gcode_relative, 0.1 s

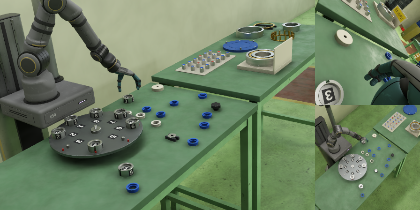R 231 341 78, 0 -1 -100, 62 78 0, 68, tips 13 -1 104, 20 80 105, 5 80 105. Base. Camera 1508 -927 783, -60 69 -41, 77 63 -9

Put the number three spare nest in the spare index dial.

G91 G1 X-4.8 Y2.9 Z-8.4 A0.1 B0.0 C1.9 S68.4
